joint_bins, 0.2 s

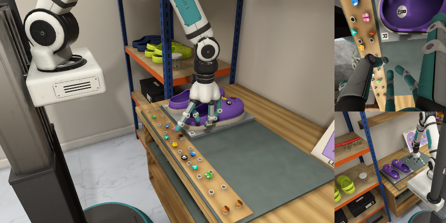R joints 25 34 120 0 26 34, 464 -190 116, 0 0 -100, 50 -86 0, 25, tips 0 -21 147, 112 -36 130, 12 17 147, -12 16 147, -113 -36 129. Torso joints 824. Base. Camera 84 -767 541, 34 80 -49, 91 -41 -5

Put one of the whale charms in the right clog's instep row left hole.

146 132 138 129 113 146 40 128 128 128 128 128 128 128 128 128 128 128 128 128 128 128 128 128 128 128
